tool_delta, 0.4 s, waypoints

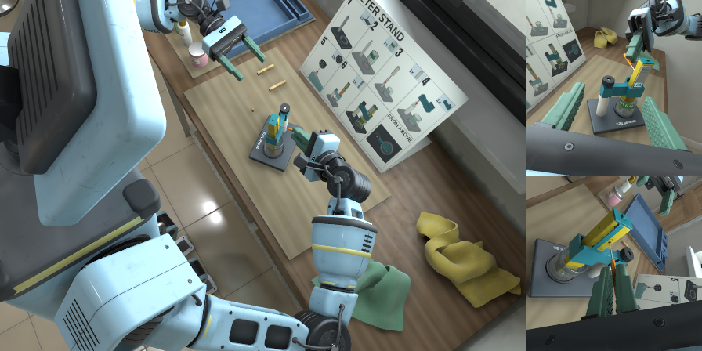R 95 800 425, -45 41 79, 20 -81 54, 6. L -22 763 598, 69 27 -68, -70 0 -71, 70. Base. Camera 965, 1 93 37, 100 -1 0

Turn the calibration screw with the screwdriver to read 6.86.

R494501495503500504494 L500500500
